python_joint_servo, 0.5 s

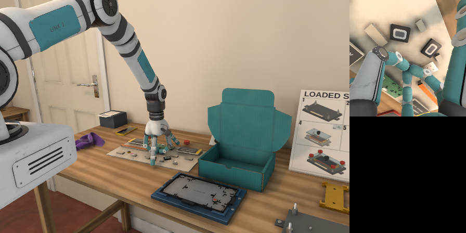R joints 6 60 79 0 41 -88, 676 -61 14, 0 0 -100, 14 99 0, 5, tips 0 -10 131, 104 -34 136, 7 8 132, -7 8 132, -108 -35 134. Torso joints 742. Base. Camera -210 -449 442, 91 32 -27, 32 -95 -4
arm.servo_j([0.100, 1.055, 1.381, 0.003, 0.708, -1.534])
arm.gripper.move(0.005)
arm.move_thumb(0.000, -0.010, 0.131)
arm.move_index(0.104, -0.034, 0.136)
arm.move_middle(0.007, 0.008, 0.132)
arm.move_ring(-0.007, 0.008, 0.132)
arm.move_little(-0.108, -0.035, 0.134)
torso.move(0.742)
base.move(0.000, 0.000, 0.000)

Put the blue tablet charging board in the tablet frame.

arm.gripper.move(0.016)
arm.move_thumb(0.000, -0.016, 0.132)
arm.move_index(0.113, -0.036, 0.129)
arm.move_middle(0.009, 0.013, 0.132)
arm.move_ring(-0.009, 0.013, 0.133)
arm.move_little(-0.112, -0.037, 0.130)
